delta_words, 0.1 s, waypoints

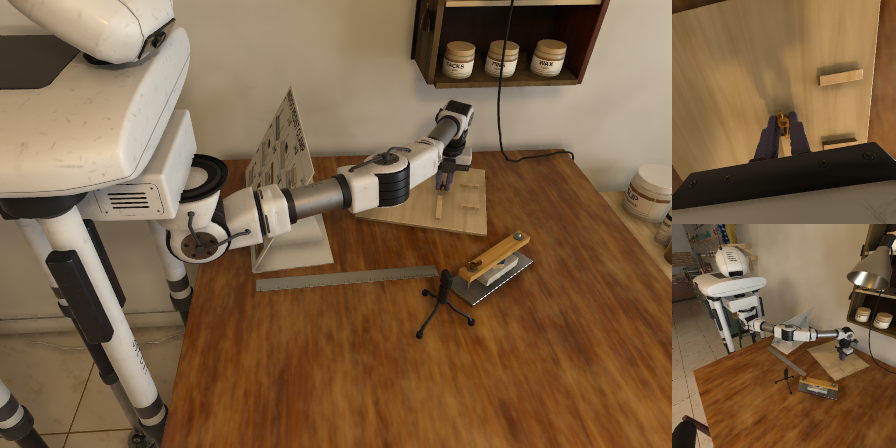R 300 783 1095, 0 100 9, 99 1 -16, 15. Base. Camera 1616, 0 65 76, 100 0 0

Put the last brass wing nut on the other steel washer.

R right 10 up 40 near 20 tipaway 9 ccw 6 tipright 6 close 15 B501499500
